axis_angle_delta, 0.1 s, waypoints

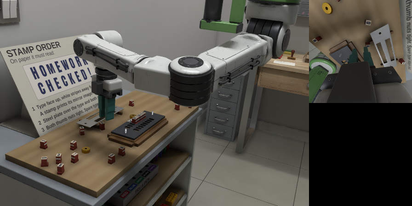R 733 238 82, -1 -1 -100, 95 -30 0, 21. Base. Camera 184 1010 487, 42 -84 -35, -88 -47 7

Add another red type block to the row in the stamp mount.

position: 4.8 4.8 -0.2; rotation: 0.01 -0.05 -1.00 13.6
base: 0.0 0.0 0.0
